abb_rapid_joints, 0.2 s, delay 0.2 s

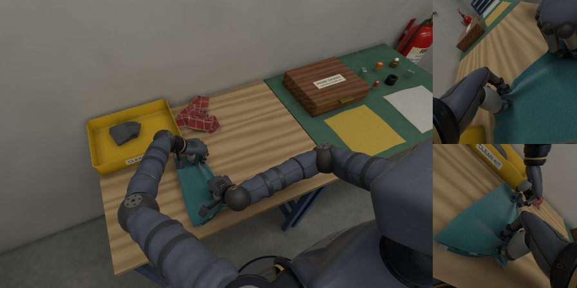R joints 53 0 -92 93 14 -90 90, 441 127 23, 4 1 -100, 100 6 4, 12, tips 15 19 125, 23 45 124, 6 46 125, -9 40 58, -21 40 53. L joints 70 27 -92 54 123 -58 -80, 606 124 23, 0 -3 -100, 0 100 -3, 11, tips 15 -26 124, 24 -51 126, 6 -52 125, -10 -41 58, -22 -41 53. Torso joints 739. Base. Camera 88 267 875, 54 -23 -81, -41 -91 -1
T_ROB_R: MoveAbsJ [53.3,0.2,-91.6,93.2,14.3,-90.1,89.7], vmax, fine, tool0;
T_ROB_R: g_MoveTo 11.9;
T_ROB_R: Set_thumb [14.8,18.8,124.5];
T_ROB_R: Set_index [22.8,45.2,123.9];
T_ROB_R: Set_middle [5.6,46.2,124.8];
T_ROB_R: Set_ring [-9.5,40.1,58.5];
T_ROB_R: Set_little [-21.0,39.8,53.1];
T_ROB_L: MoveAbsJ [70.3,27.0,-91.9,53.6,122.9,-57.5,-80.2], vmax, fine, tool0;
T_ROB_L: g_MoveTo 10.5;
T_ROB_L: Set_thumb [14.6,-26.1,124.4];
T_ROB_L: Set_index [24.0,-51.3,125.8];
T_ROB_L: Set_middle [6.2,-52.0,125.0];
T_ROB_L: Set_ring [-9.7,-40.5,58.4];
T_ROB_L: Set_little [-21.5,-40.7,53.4];
Set_torso [739.4];
Set_base [0.0,0.0,0.0];

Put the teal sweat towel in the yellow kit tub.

T_ROB_R: MoveAbsJ [53.8,-0.3,-91.5,93.2,14.8,-90.8,89.8], vmax, fine, tool0;
T_ROB_R: g_MoveTo 0.0;
T_ROB_R: Set_thumb [15.8,37.7,121.5];
T_ROB_R: Set_index [20.9,39.6,121.9];
T_ROB_R: Set_middle [5.1,40.6,121.3];
T_ROB_R: Set_ring [-10.3,42.5,56.2];
T_ROB_R: Set_little [-21.0,40.7,51.3];
T_ROB_L: MoveAbsJ [70.8,28.0,-92.2,54.6,123.2,-57.4,-79.8], vmax, fine, tool0;
T_ROB_L: g_MoveTo 0.0;
T_ROB_L: Set_thumb [16.6,-45.2,119.7];
T_ROB_L: Set_index [21.5,-41.5,122.3];
T_ROB_L: Set_middle [5.7,-44.5,122.0];
T_ROB_L: Set_ring [-10.7,-42.9,55.6];
T_ROB_L: Set_little [-21.5,-41.6,51.4];
Set_base [-0.2,0.0,0.0];
